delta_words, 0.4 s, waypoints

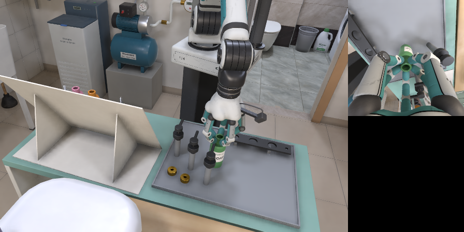R 157 518 606, 0 100 0, -100 0 2, 24, tips 0 -21 144, 20 -6 144, 12 16 144, -11 15 143, -19 -6 144. Base. Camera 634, 3 60 80, 100 -5 0

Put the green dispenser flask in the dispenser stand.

R down 1 tipaway 0 open 13t500495503i505498503m504506503r496506503l493498503 B500500500
